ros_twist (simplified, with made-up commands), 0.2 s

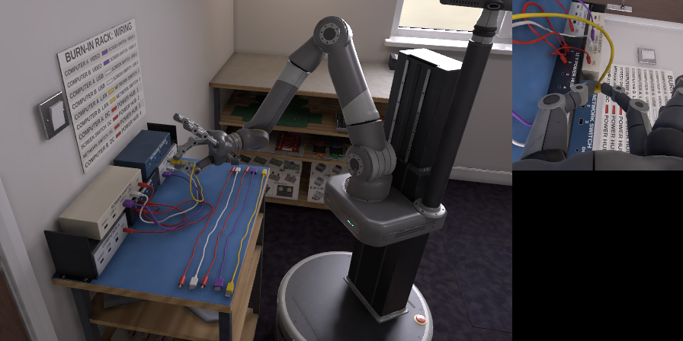R 595 -208 132, 97 23 -2, 1 6 100, 7, tips 0 -16 175, 30 126 155, 0 14 177, -30 126 155. Base. Camera 811 855 756, -34 -78 -52, -92 38 3

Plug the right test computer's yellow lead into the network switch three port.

twist: {linear: {x: -0.071, y: -0.132, z: -0.020}, angular: {x: 0.02, y: -0.06, z: 0.04}}
gripper: {position: 0.000}
thumb: {thumb_x: 0.000, thumb_y: 0.000, thumb_z: 0.000}
index: {index_x: 0.000, index_y: 0.000, index_z: 0.000}
middle: {middle_x: 0.000, middle_y: 0.000, middle_z: 0.000}
ring: {ring_x: 0.000, ring_y: 0.000, ring_z: 0.000}
cmd_vel: {linear: {x: 0.000, y: 0.000}, angular: {z: 0.00}}
